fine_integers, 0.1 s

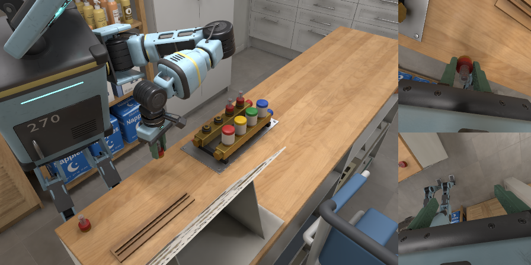R 307 -394 344, 0 0 -100, 0 -100 0, 110. L 340 203 91, 0 0 -100, 39 -92 0, 29. Base. Camera 989 -93 763, -62 43 -65, 59 80 -3
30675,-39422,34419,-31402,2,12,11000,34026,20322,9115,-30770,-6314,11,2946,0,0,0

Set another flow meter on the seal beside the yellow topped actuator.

30676,-39419,34457,-31409,11,10,11000,33692,24261,10010,-30112,-8826,55,0,-10,5,0
